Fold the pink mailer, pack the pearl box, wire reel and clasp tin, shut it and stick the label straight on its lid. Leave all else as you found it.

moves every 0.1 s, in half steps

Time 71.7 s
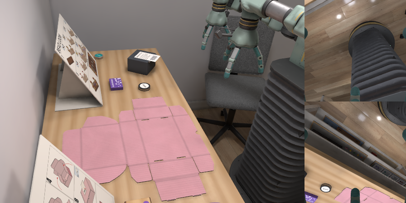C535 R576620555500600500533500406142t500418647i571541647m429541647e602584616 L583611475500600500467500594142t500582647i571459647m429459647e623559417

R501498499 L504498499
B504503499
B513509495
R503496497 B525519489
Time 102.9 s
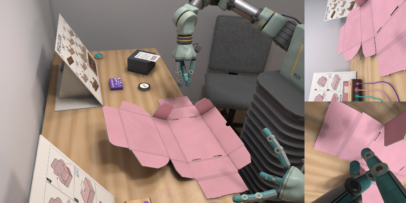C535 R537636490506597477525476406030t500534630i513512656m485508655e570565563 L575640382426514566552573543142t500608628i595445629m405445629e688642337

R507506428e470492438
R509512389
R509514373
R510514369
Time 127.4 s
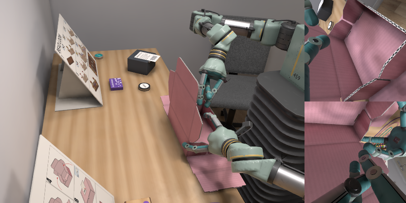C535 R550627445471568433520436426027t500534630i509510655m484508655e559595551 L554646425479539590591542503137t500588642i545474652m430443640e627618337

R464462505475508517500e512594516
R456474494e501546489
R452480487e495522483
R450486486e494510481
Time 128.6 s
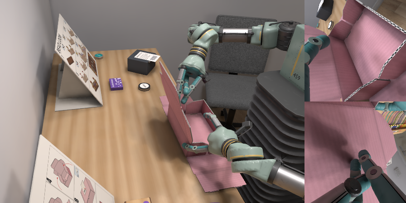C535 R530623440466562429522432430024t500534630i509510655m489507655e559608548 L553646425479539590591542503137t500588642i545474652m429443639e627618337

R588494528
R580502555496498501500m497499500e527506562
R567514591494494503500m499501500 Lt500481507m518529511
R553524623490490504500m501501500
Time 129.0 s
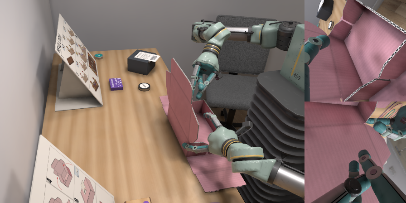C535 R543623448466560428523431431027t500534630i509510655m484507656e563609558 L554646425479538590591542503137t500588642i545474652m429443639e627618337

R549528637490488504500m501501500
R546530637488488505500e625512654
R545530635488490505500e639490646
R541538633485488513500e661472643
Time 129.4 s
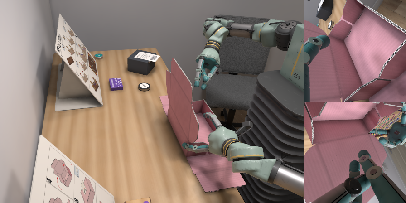C535 R552629474469554422530427438027t500534630i509510655m484508656e583612584 L554646425479539590591542503138t500588642i545474652m429443640e627618337

R535546630482488522500e667456624
R525542604485490525500e636450590
R515528570488494519500
R507514540492496512500
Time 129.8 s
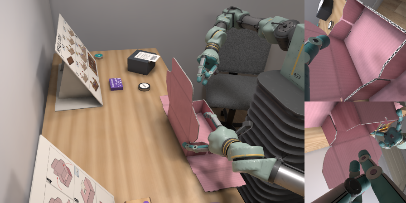C535 R556635491468543416543427447027t500534630i509510655m484508656e607604602 L554646425479539590591542503138t500588642i545474652m429443640e627618337

R506510527494496508500
R505510526495498507500
R507510526495496507500
R507510526494498508500
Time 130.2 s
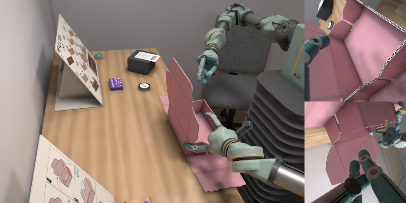C535 R557637495467540414546427449027t500534630i509510655m484508656e612601604 L554646425479539590591542503138t500589642i545474652m430443640e627618337

R509510527494496508500
R507510529497498508500
R505510526497498508500
R502504517
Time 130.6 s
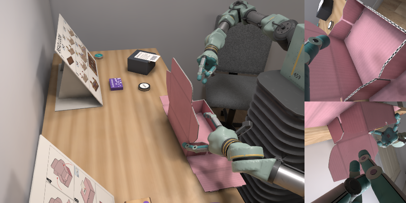C535 R558639500467535412551428452027t500534630i509510655m484508656e616597606 L554646425479539590591542503138t500589642i545474652m430443640e627618337

hold
hold
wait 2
Rt500489509i512507502m493504501 Lt500481506m519530510
Rt500458524i537520502m468519501
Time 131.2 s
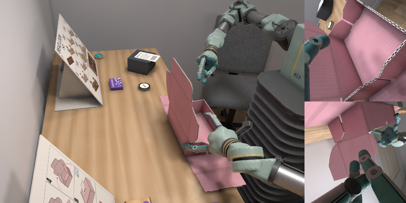C535 R558639501467535412551428452027t500532631i509510655m484508656e617597606 L554646425479539590591542503138t500589642i545474652m430443640e627618337

Rt500425526i566535490m440535489
Rt500402508i570536479m436538479
Rt500399478i556528474m450530474
Rm469518478
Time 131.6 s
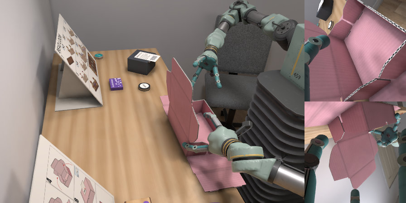C535 R558639501467535412551428452142t500428651i576544645m420546642e617597606 L553646425479539590591542503137t500589642i545474652m430443640e627618337

Rt500467480i520511483m485509486
Rt500487489
Rt500497497i507504492m498501498
R501502501501500504500t500518513i496498500m508496505
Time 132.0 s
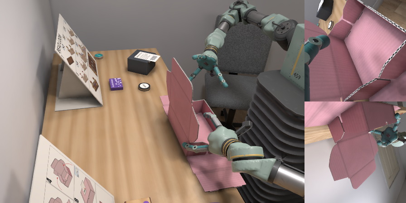C535 R558639501467535412551428452142t500393629i591552634m405555629e617597606 L553646425479539590591542503137t500589642i545474652m430443640e627618337

R500504503501500510500t500510508i493496503m511493508
R500508506504500516500t500511509m511494508
R498508507503500519500t500512507i495497503m509494507
R497510508503500519500i490494507m511494508
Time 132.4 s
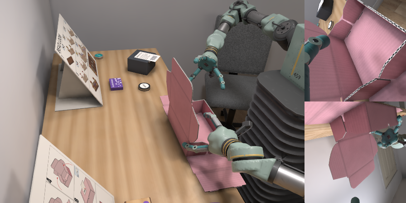C535 R557641501464533413556433451142t500408641i584548637m417548638e617597606 L553646425479539590591542503137t500589642i545474652m430443640e627618337

R497508508503500519500t500511505i489494508m511494508
R497510508503500519500t500507502i489494507m510494506
R498510507505500520500t500505501i490494504m510494504
R498510507505500520500i490494502m510494502
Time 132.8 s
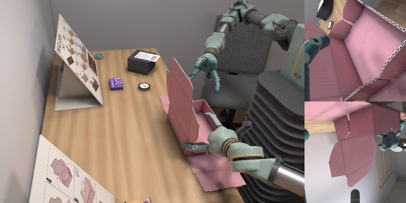C535 R556642502461532413563440450142t500421646i571541646m429541646e617597606 L554646425479539590591542503137t500589642i545474652m430443640e627618337

R500510506503500521500t500502500i490494501m511494501
R501510507503500521500t500504500i489494500m511494500
R500510506503500521500t500508500i489494500m510494500
R498510507503500521500t500510500i490494500m510494500
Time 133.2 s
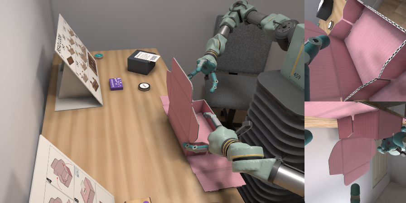C535 R556644503458529414570449449122t500426647i558533646m443533647e617598606 L553646425479539590591542503137t500589642i545474652m430443640e627618337

R497510506505500520500t500509500i489494500m510494500
R497510506505500520500t500508500i489494500m510494500
R498510504505500520500t500508500i489494500m510494500
R498510507505500520500t500508500i490494500m510495500 Lm518531510
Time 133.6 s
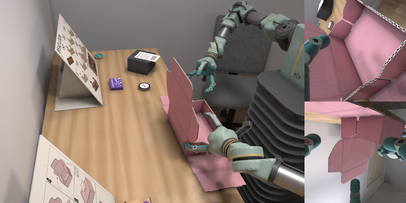C535 R555646504456526414574458448099t500436647i547527646m453527647e617599606 L554646425479539590591542503137t500589642i545474652m430443640e627618337

R498508507505500520500t500509500i496497500m504498500
R498508507503500519500t500510500i497498500m504498500
R497510506503500519500t500510500i498499500
R497510506503500519500t500509500
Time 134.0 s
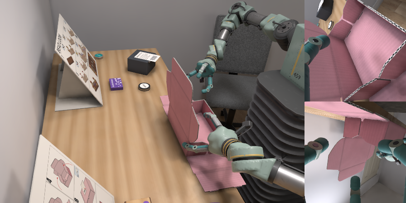C535 R554648506452523415579469447079t500449647i540523647m460523647e617599606 L553646425479539590591542503137t500589642i545474652m430443640e627618337

R497508506505500520500t500505499i490494498m510494498
R497508506505500520500t500503500i499500500m501500500
R498510507505500520500
R498508504504500516500
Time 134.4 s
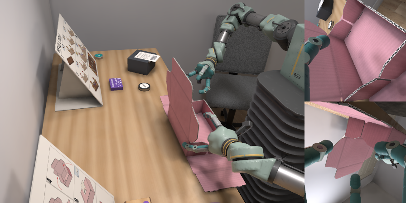C535 R553650507450519415582480447070t500455647i536521646m464521646e616601606 L553646425479539590591542503137t500589642i545474652m430443640e627618337

hold
Rm499500500
Ri501500500m499500500
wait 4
R501498499
hold
hold
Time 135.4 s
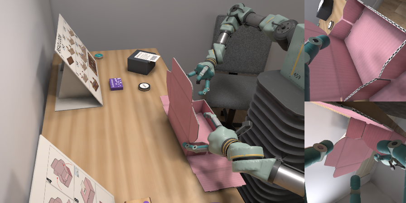C535 R553650507449518416583483447073t500455647i538522646m462522647e616601606 L553646425479539590591542503138t500589642i545474652m430443640e627618337

hold
R498520507
R494544514500498500500
R489562521
R484558518
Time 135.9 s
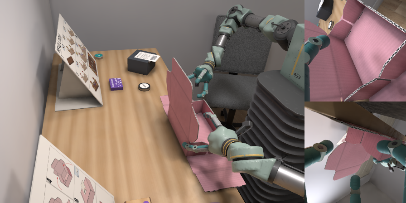C535 R552656509450518415583483447073t500455647i538522646m462522647e614604605 L553646425479539590591542503138t500589642i545474652m430443640e627618337

R474540507
R465518494
R454502485e467518484
R454494482
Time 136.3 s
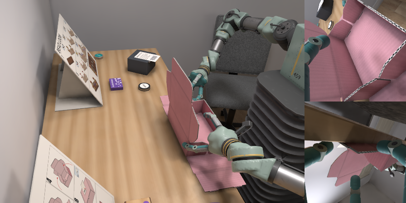C535 R547662509450518415583483448073t500455647i538522646m462522647e611608603 L553646425479539590591542503138t500589642i545474652m430443640e627618337

R464476487497502497500 Lm517532510
R479456492496502493500
R481436491494504487500
R475430485491504484500
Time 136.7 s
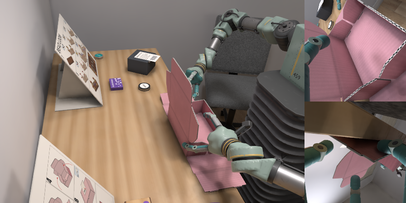C535 R542656507450518415582479447074t500455647i540522647m462522647e609607602 L553646425479539590591542503138t500589642i545474652m430444640e627618337

R467428470485506478500
R468432462483506475500i498500500
R478440452484506474500i497501500
R492450450486504475500
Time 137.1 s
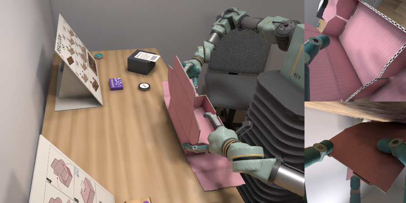C535 R536645501450518415577464447074t500455647i541521646m462522647e606606601 L554646425479539590591542504138t500590641i545474652m429444640e627618337

R504464453488504481500i496501500 Lt500478508m518525510
R509478459491502487500
R509488465493502493500i498503501
R509490468495502494500
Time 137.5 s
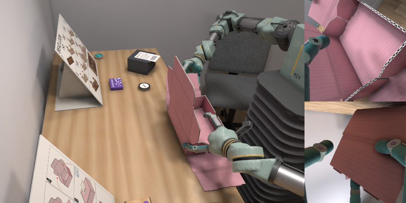C535 R537640494450518415572454448072t500455647i538520646m462522647e604609600 L554646425479539590591542503138t500589642i545474652m430443640e627618337

R509496465497500494500i499504501
R509504457502494493500i500504500
R508510455503488494500 Lt500480507m517527510
R503510465503484497500i501505500
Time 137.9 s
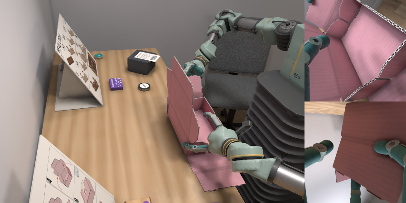C535 R538641488453519414572452450072t500455647i536520646m460524647e598608597 L554646426479539590591542503137t500588642i545474652m430443640e627618337

R501508477503484497500i502506501
R501508486503484497500i503507501m501497500
R498510491503486497500i504508501e512574486
R498510491503484497500m502496500e509572483
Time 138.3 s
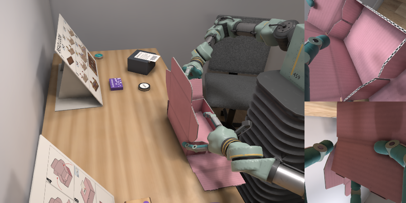C535 R538642485462521410576452457072t500455647i536519646m460524647e599617595 L554646426479538590591542503138t500588642i545474652m430443640e626619337

R495514488503478497500i505509501e498568474
R495518480506468497500m502496499e480560464 Lm517529510
R495520474510458496500i506508501
R497520473517450495500i509507501m503496499
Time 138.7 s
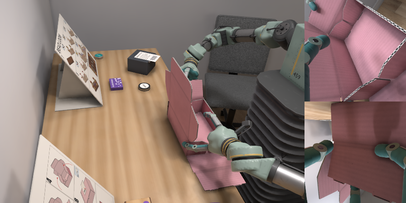C535 R538644482478524406582452469070t500455647i531523645m460522646e597627590 L554646426479538590591542503138t500589642i545474652m430443640e626619337

R497516470521448497500i512507502
R499518469526448498500i515508502
R500514473520460498500i513506502
R502512482513476499500i515506502
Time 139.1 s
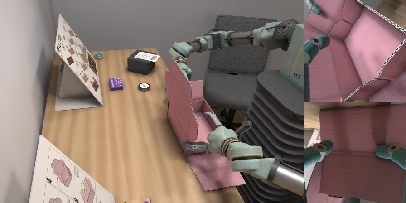C535 R537646479507536407588454489072t500455647i535526646m461521646e585628581 L554646426479538590591542503138t500589642i545474652m430443640e627618337

Ri514505502 L503510500
Ri511503501m502499501
Ri507502501m502500501
Ri503500500
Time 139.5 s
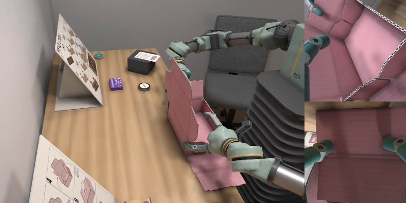C535 R538647478511538408588454492080t500455647i547526647m461521647e583628579 L554646426479538590591542503138t500589642i545474652m430443640e627618337

Ri499500500
R503504497501504501500t500491500i506504499m494505500
R501500499501508507500t500486500i510507499m488509500
R500494500501512513500i510508499m487509500
R499488501498516515500m489507499
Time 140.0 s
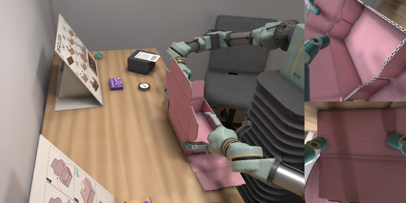C535 R538647477508538408590457490102t500443647i555530646m451529647e584628580 L554646426479538590591542503138t500589642i545474652m430443640e627618337

R500484503499516517500m496502499 Lm517530510
R500484503498516518500i500502500m501499500
R499482501498514518500i497501500
R499482501498514518500i494500501
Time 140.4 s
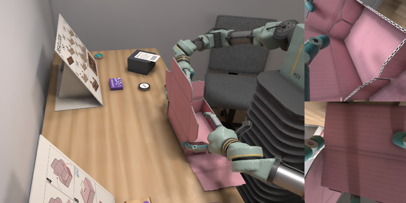C535 R537645478497538408592465483109t500441647i559533646m447531646e588627583 L554646426479538590591542503138t500589642i545474652m430443640e627618337

R500484503496520517500i492498501
R504492513492538512500i491497501m501499500e538480539
R506496519488548508500i490496501e543464547
R509498519486546505500i489496501e538462541
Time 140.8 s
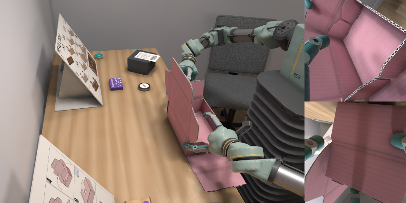C535 R536643480481535408592473470106t500441647i557532646m449530647e593623589 L553646426478538590591542504138t500589642i545474652m430444640e627618337

R509496513487536504500i490497501e528478528
R508496509489528502500e525504515
R508498506489524502500i494500501
R505498509484526506500 Lt500481506m517531510
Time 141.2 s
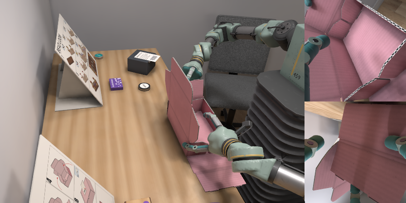C535 R538642483460528413584473453100t500441647i549527646m449529647e598621593 L554646425478538590591542504138t500589642i545474652m430444640e627618337

R508500512474524513500e558582498
R511502517465522518500t500503500i493499500e574600492
R511506515468516510500t500512500i494498500m500500499e561582490
R508512509476510498500m499500500
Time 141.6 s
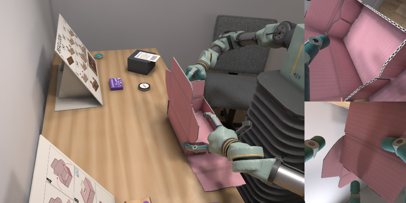C535 R539642485449513415580472448096t500443647i545526647m449529647e609635593 L553646426478538590591542504138t500589642i545474652m430444640e627618337

R503514503485506487500t500509500i496498500m499500500
R501514499488504484500t500502499i490495499m512493500
R501514499491504484500t500511498i478488495m525486497
R503514497491502484500t500522495i469483490m537479491
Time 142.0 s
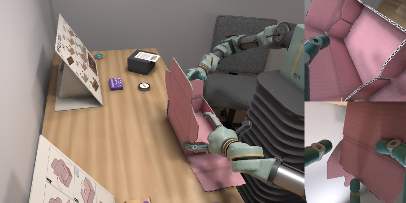C535 R539644485446508416576460448071t500455646i533518645m459523646e611639592 L553646426478538590591542504138t500589642i545474652m430444640e627619337

R503514497491502484500t500499500i507505501m502499500
R503512497492500483500t500492502i516510504m490506503
R503508494496494487500i521513506m483510505
R500502494502490493500i514508502m493504501
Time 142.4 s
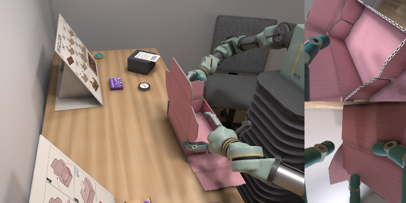C535 R539647485447509416572452450065t500457646i533518646m465520646e611639592 L553646426479538590591542504138t500589642i545474652m430444640e627619337

R498498491506484497500i510506501
R499498493507484496500i508506501
R499498493507484496500i508506501
R499498493507484496500i509507501
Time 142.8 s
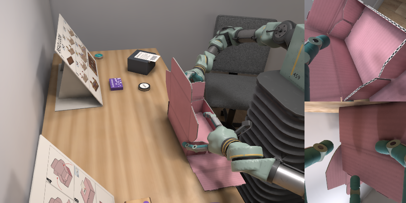C535 R539647484455513411575451455072t500455647i537520646m461522647e603626594 L553646426479538590591542503138t500589642i545474652m430444640e627619337

R497498494507484499500
R496496493509482498500
R496498493509480498500i508507500
R498496491509478498500
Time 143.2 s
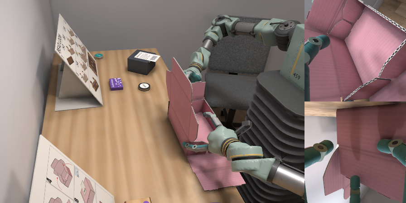C535 R538647484465518408578452461075t500455647i540523647m461522647e594612594 L553646426479538590591542503138t500590642i545474652m430444640e626619337

R499498490507478496500
R499498490510478496500i504505500
R498498486513470496500i502504501
R497496479519458497500e434432449
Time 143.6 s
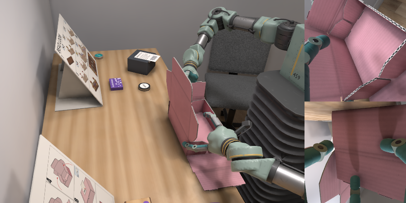C535 R538647483478523405582452469077t500455647i543525646m461522647e587602590 L553646426479538590591542503138t500590642i545474652m430444640e626619337

R495498474524448497500i500502501e421426429 Le503512503
R496498471527444497500i500502500e419434417
R497500476523456498500i499501500m501500500e439458434 Lt501480507m516531509
Ri498500500m502501500e464480457
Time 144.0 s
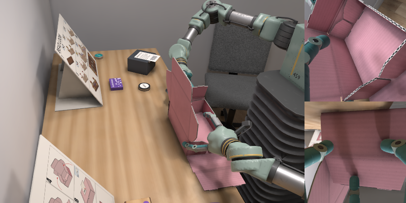C535 R537647479507535407588453488077t500455647i542526647m460521646e575591578 L553646426479538590591542503138t500590642i545474652m430444640e627619337

R503500492506490500500i497498500
Ri497497500
Rm503502501
Rt500498500i500499500m502503501
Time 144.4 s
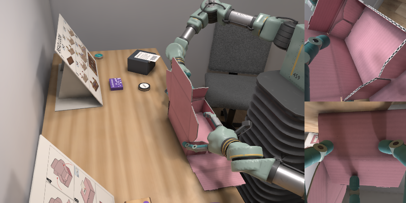C535 R538648479510537408588453491075t500455647i540524647m460522646e574590577 L553646426479538590591542503138t500590642i545474652m430444640e627619337

R505500493507496502500
R505500487517490504500m501503500e485486481
R506498483524484505500e479476471 Lt501480507m515532509
R507498480528480507500t500501500i499499500m502502500e475474463
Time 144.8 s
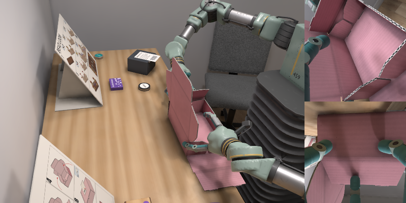C535 R538648478514544411589455492076t500454647i540524647m460523647e572588575 L553646426479538590591542503138t500590642i545474652m430444640e627618337

R508500482529482506500t500504499i496497499m504498499e475470461
R508502482532486506500t500501500i499499500m501500500e478466461
R508504485532492506500e481460461
R506504486532496509500e485460465
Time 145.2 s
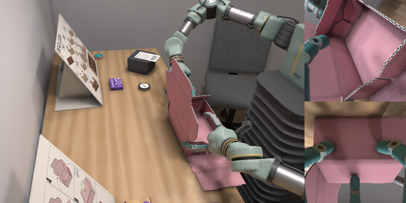C535 R539648476519557420591459492073t500455646i538522647m460522646e569582569 L553646426479538590591542503138t500590642i545474652m430445640e627619337

R505504487532498509500e486458464
R505504487534500510500t500502500i498499500e486456461
R505504487535500509500i497498499m503499500e484458455
R505506487535500509500t500510498i488493497m512494498e485458454
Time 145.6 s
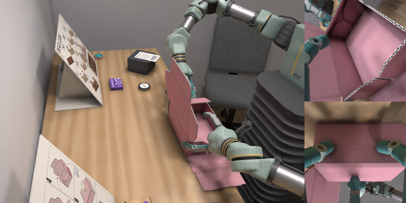C535 R539650475516573434593466485073t500456647i537522647m460523646e568574564 L553646426479538590591542503138t500590642i545474652m430445640e627619337

R506506489534498507500t500518496i478487493m523487494e484462450 Lt501479507m515532509
R505510490534500507500t500500501i502501500m503499500e484464447
R505512493534500507500t500494501i508505502m500501501e484468447
R503512492535500509500t500496502i508507504m500501503e484470444
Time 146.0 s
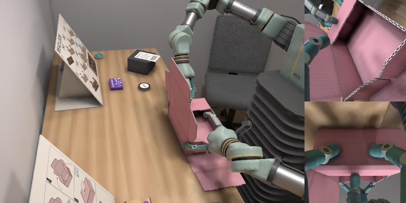C535 R539651474513585449594473479060t500462646i531517645m466520645e566568557 L553646426479538590591542503138t500590642i545474652m430445640e626619337

R503512492535498509500i501501501m503499502e484474441
R505512493535498509500i497499500m505497502e484478441
R503514494534500507500m506497501e484482441
R504514496532500509500t500502500m503498500e484486438
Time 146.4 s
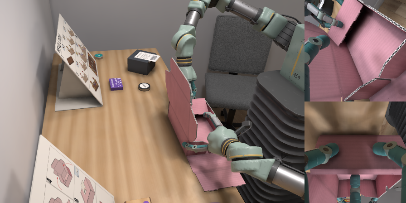C535 R539653474508594466595483475060t500464647i532519647m466520647e564563548 L553646426479538590591542503138t500590642i545474652m430444640e626619337

R503516497529500508500t500505500i496498500m500500499e485492446
R503518497525500507500e487498453
R503516497521500505500i496497500e488504460
R504516499518500502500t500503499i497498499m506496499e489506464
